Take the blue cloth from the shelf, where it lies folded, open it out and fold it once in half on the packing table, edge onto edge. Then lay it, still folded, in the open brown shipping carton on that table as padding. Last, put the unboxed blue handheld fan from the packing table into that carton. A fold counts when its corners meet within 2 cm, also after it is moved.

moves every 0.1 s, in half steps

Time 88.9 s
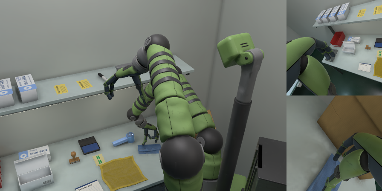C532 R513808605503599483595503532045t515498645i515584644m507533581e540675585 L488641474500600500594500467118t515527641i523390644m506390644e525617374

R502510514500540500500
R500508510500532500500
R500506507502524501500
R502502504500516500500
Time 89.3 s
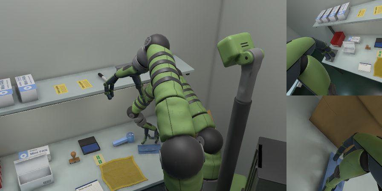C532 R513810608499599483599503512045t515498645i515584644m507533581e541679587 L488641474500600500594500467118t515527641i523390644m506390644e525617374

hold
R501498498
hold
hold
R501510488500498500500
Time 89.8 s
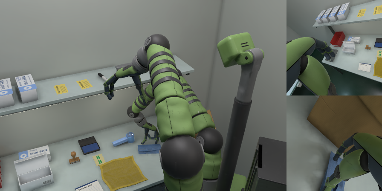C532 R513810608499598483600503508045t515498645i515584644m507533581e541680588 L488641474500600500594500467118t515527641i523390644m506390644e525617374

R503520480
R504522468
R503514462501498498500
R504508458
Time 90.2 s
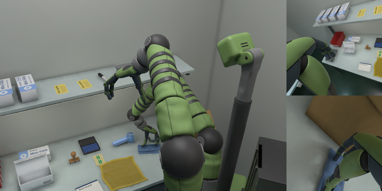C532 R513813604499598483600502509045t515498645i515584644m507533581e539681587 L488641474500600500594500467118t515527641i523390644m506390644e525617374

R505502456
R505498456e501490496
R504498458e502492497
R504498458
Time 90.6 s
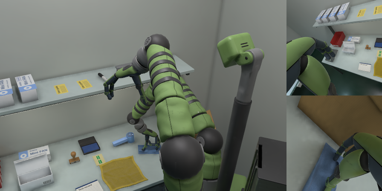C532 R514814597500599483600502510045t515498645i515584644m507533581e538680586 L488641474500600500594500467118t515527641i523390644m506390644e525617374

R504498458
R504492458
R504488458
R500476467
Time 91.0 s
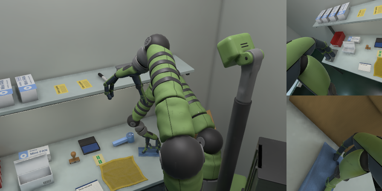C532 R514813590500599483600502510045t515498645i515584644m507533581e538677585 L488641474500600500594500467118t515527641i523390644m506390644e525617374

R496470475
R496472485
hold
hold
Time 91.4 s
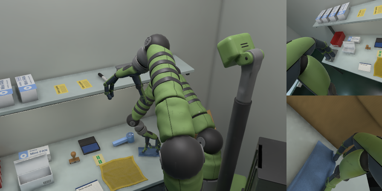C532 R514809587500599483599502510045t515498645i515584644m507533581e538674583 L488641474500600500594500467118t515527641i523390644m506390644e525617374

hold
hold
hold
R485498504499500502500t500505501i500494500
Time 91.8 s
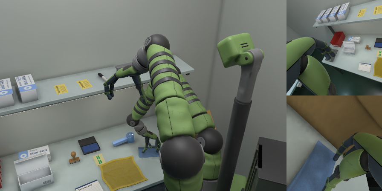C532 R514809587500599483600502510045t515498645i515584644m507533581e538674583 L488641474500600500594500467118t515527641i523390644m506390644e525617374

R466500509499498504500t500511502i500489500
R442502514498498506500t500512501i500488499e485522504
R431504516498496506500t499511501i500487500e478530503
R438510513t499511501i500490500e476532502
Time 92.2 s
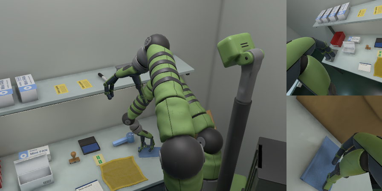C532 R504810589497598482599505511027t516509646i515568644m507535581e536677584 L488641474500600500594500467118t515527641i523390644m506390644e525617374

R452516507500498503500t499510500i500495500e474532501
R472514501t499504500i500497500
Rt498504500
Rt498501500i500498499
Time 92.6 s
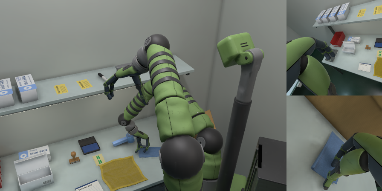C532 R499812590497598482599506512020t517514647i515564644m507535580e532681584 L488641474500600500594500467118t515527641i523390644m506390644e525617374

Rt498504501i500496499m500499498
Rt498504500i500499500m500499501
Rt498503500i500498500m500499499
R501500498t499502500i500498500m500499497
R501504498t499501499i500501500m500498501
R501508498t499501500i499500500m500498501
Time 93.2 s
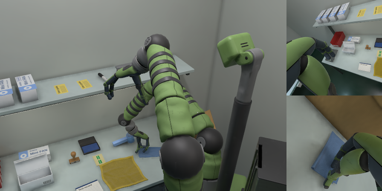C532 R499813590497598482599506512017t516516647i515561643m506535579e532681584 L488641474500600500594500467118t515527641i523390644m506390644e525617374

R501508498t499503500i500499499m500498498
R501510498t499501500i500501500m500498501
R502510497t499504500i501498499m500499499
R502510497i500499500m501499497
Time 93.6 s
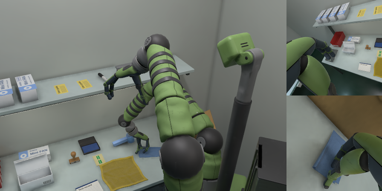C532 R499815590497598482599506512017t516516647i515561643m506535580e531683584 L488641474500600500594500467118t515527641i523390644m506390644e525617374

R501498498t499507500i500495499m501500496
Rt499510501i500493499m501500496
Rt499510501i501493499m500500496
Rt499509500i501494499m500500496
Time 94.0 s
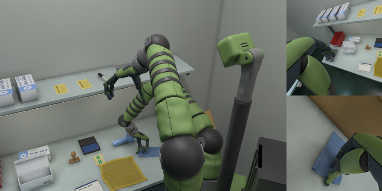C532 R499815590496598482599506512008t516522647i516554641m507536578e531683584 L488641474500600500594500467118t515527641i523390644m506390644e525617374

Rt499508500m500500496
Rt499507500i500496500m500500496
R501498498t499503500i499500501m500500496
Rt499497499i499505502
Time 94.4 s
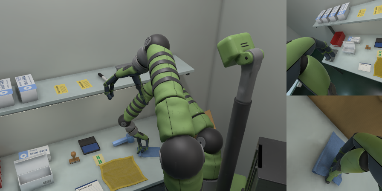C532 R499814590496598482599506512002t516527647i516550641m506537575e531683584 L488641474500600500594500467118t515527641i523390644m506390644e525617374

Ri499505502m501498498
Rm501497501
Rt499503500i500498500m500497503
Rt499507500i500494498m500498501
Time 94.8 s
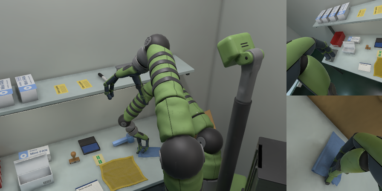C532 R499814590497598482599506512006t516524647i515554643m507536575e531683584 L488641474500600500594500467118t515527641i523390644m506390644e525617374

R501500496t499510500i501491497m500499497
Rt499510500m500500496
R502500497t499509500i500495499
Rt499508500i500496500m500500496
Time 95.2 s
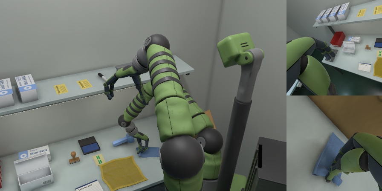C532 R499815590496598482599506512000t516529647i516547641m506536573e531683584 L488641474500600500594500467118t515527641i523390644m506390644e525617374

Ri500496499
R501502498t499508500m501500496
Ri501495498m501500496
R501500498
hold
Rm500500496
Ri500495498
R504502498
hold
Rt500508499
R501500498500500500500
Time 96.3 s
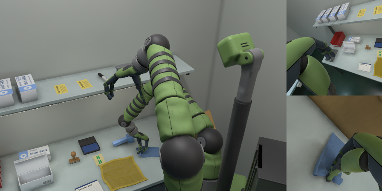C532 R499815590496598482599506512000t516530647i516547642m506537570e531683584 L488641474500600500594500467118t515527641i523390644m506390644e525617374

hold
Rt500509499
R502500497i501494498
hold
Rt500510500
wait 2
R504480498m500499497
R506464499
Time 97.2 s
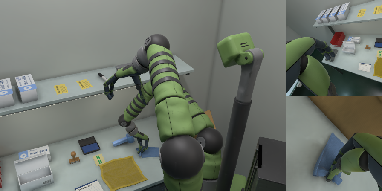C532 R499813590496598482599506512000t516531647i516547642m506537569e531682584 L488641474500600500594500467118t515527641i523390644m506390644e525617374

R506452499
R506452499t499507499i500495498
R504464498t499504500i500497500
Rt499503500i500498500m501499500
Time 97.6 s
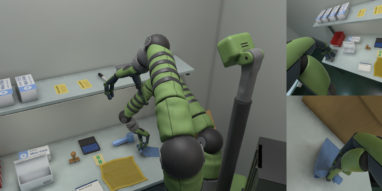C532 R500807590496598482599506512000t516531646i516547643m506537568e534676583 L488641474500600500594500467118t515527641i523390644m506390644e525617374

Rm501498501
Rt499504500i500497499m500498502
R501498498
Rm500499502
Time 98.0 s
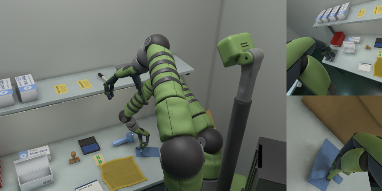C532 R500806590496598482599506512000t516531647i515548643m506535570e534676582 L488641474500600500594500467118t515527641i523390644m506390644e525617374

hold
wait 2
R495512504
R490524507
R491534508
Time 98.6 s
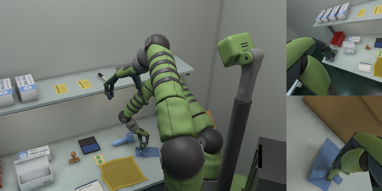C532 R499808591496598482599506512000t516531647i515548643m506535570e533678583 L488641474500600500594500467118t515527641i523390644m506390644e525617374

R495534506e493534510
R499524502
hold
R501500498
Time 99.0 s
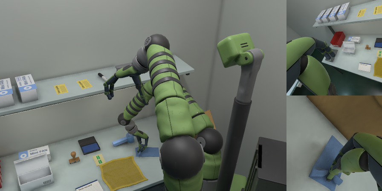C532 R498813592496598482599506512000t516531647i515548643m506535570e532682584 L488641474500600500594500467118t515527641i523390644m506390644e525617374

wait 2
Rt499502500i500499499m500499502
Rt499495500i500506500m500500503
Rt499488500i500515501m500497506
Rt499486500i500517501m500498506
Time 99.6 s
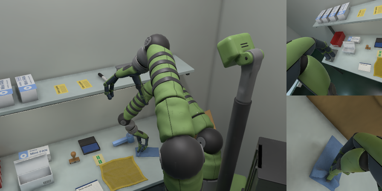C532 R498813592496598482599506512002t517527647i515554643m506534572e532682584 L488641474500600500594500467118t515527641i523390644m506390644e525617374

Rm500499506
Rm501499505
Rm501500503
Rm500500503
Rm500500503
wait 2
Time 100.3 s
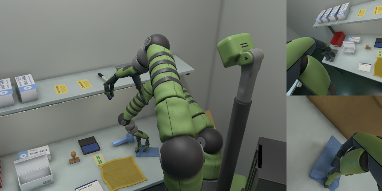C532 R498813592496598482599506512017t517517647i515566644m506533579e532682584 L488641474500600500594500467118t515527641i523390644m506390644e525617374

Rm500501503
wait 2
R501494498
R502486497
R502478497
R502476497
